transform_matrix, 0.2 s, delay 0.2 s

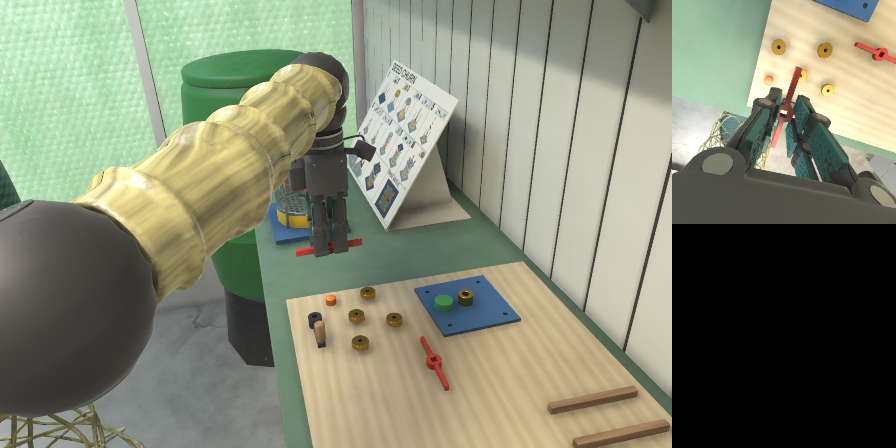R 644 -224 154, 0 1 -100, -10 -99 -1, 17. Base. Camera 445 -900 555, 26 84 -47, 94 -33 -6
matrix: 0.995 -0.101 0.004 0.644 -0.101 -0.995 0.007 -0.224 0.003 -0.007 -1.000 0.154; gripper: 0.017
base: 0.000 0.000 0.000

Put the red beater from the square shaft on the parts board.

matrix: 0.995 -0.101 0.002 0.629 -0.101 -0.995 0.002 -0.323 0.002 -0.002 -1.000 0.106; gripper: 0.000
